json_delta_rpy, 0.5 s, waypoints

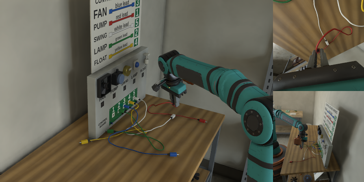R 659 -339 121, 2 -31 -95, 99 -11 6, 12. Base. Camera -67 721 778, 61 -67 -43, -72 -69 4

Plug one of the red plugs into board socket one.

{"arm": {"position": {"x": 20.1, "y": 61.1, "z": 16.5}, "rotation": {"roll": 1.6, "pitch": -9.3, "yaw": 22.5}, "grip": 0.00}, "base": {"forward": -0.1, "left": 0.0, "turn_left": 0.0}}
